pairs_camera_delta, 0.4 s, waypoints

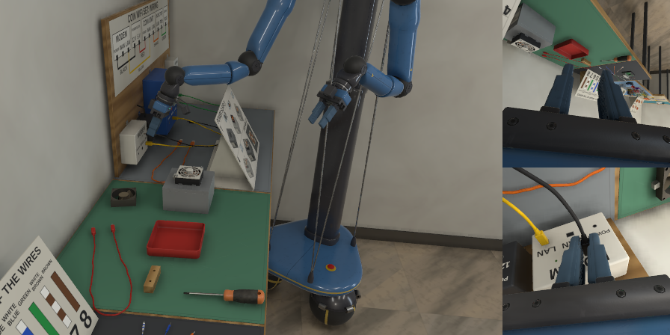R -368 -132 1627, -43 87 25, -5 26 -97, 11. L 216 -151 1430, -57 81 -10, 66 38 -65, 34. Base. Camera 805, 6 -89 -46

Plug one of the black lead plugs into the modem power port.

R: position x=-3 y=+26 z=+2 rotation rx=+0.0 ry=-0.1 rz=+0.0 grip=-11 | L: position x=+0 y=+0 z=+0 | base forward=+0 left=+0 turn_left=+0.0
